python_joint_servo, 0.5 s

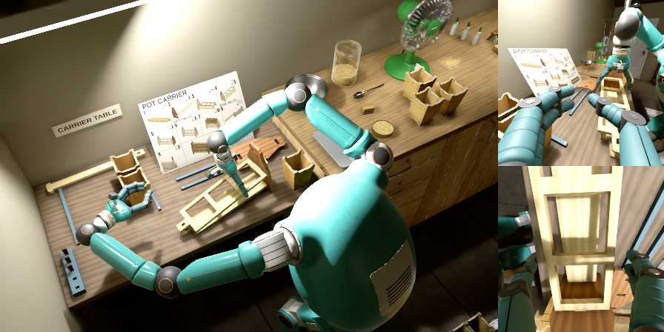R joints 147 21 -107 79 128 -80 80, 442 79 116, -3 -19 -98, 100 -7 -2, 126, tips 0 -76 145, 12 74 146, -12 74 147. L joints 58 66 3 57 140 -98 15, 558 368 211, 15 -99 -8, -99 -15 -1, 19, tips 0 19 145, 12 -18 147, -12 -17 147. Torso joints 392. Base. Camera -416 754 1443, 49 -44 -75, -68 -73 -2
right.servo_j([2.572, 0.365, -1.864, 1.387, 2.234, -1.390, 1.388])
right.gripper.move(0.126)
right.move_thumb(0.000, -0.076, 0.145)
right.move_index(0.012, 0.074, 0.146)
right.move_middle(-0.012, 0.074, 0.147)
left.servo_j([1.019, 1.150, 0.049, 0.991, 2.449, -1.708, 0.257])
left.gripper.move(0.019)
left.move_thumb(0.000, 0.019, 0.145)
left.move_index(0.012, -0.018, 0.147)
left.move_middle(-0.012, -0.017, 0.147)
torso.move(0.392)
base.move(0.000, 0.000, 0.000)

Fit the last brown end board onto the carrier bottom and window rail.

right.servo_j([2.640, 0.205, -1.794, 1.052, 2.316, -1.594, 1.304])
right.move_thumb(0.000, -0.075, 0.145)
left.servo_j([1.021, 1.151, 0.049, 0.990, 2.449, -1.708, 0.257])
left.move_index(0.012, -0.017, 0.147)
